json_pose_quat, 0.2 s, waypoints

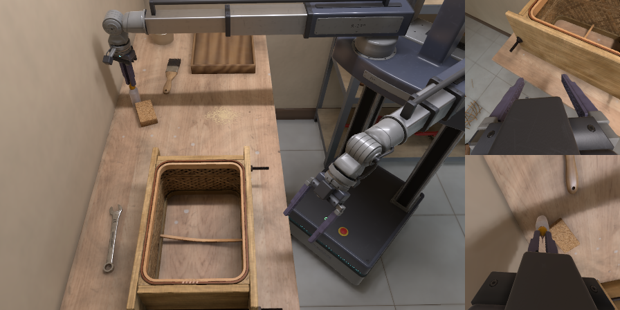R 671 -766 109, 0 0 -100, -34 94 0, 12. L 730 50 165, 64 -11 -76, -17 -99 0, 80. Camera 1153 228 966, -45 -44 -78, -70 72 0
{"right": {"position": [0.671, -0.766, 0.109], "rotation": [0.001, 0.171, -0.985, 0.001], "gripper": 0.012}, "left": {"position": [0.730, 0.050, 0.165], "rotation": [0.032, 0.935, -0.080, 0.344], "gripper": 0.080}}

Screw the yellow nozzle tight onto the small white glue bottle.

{"right": {"position": [0.671, -0.766, 0.107], "rotation": [0.003, 0.154, -0.988, -0.002], "gripper": 0.008}, "left": {"position": [0.731, 0.049, 0.164], "rotation": [0.031, 0.935, -0.081, 0.343]}}
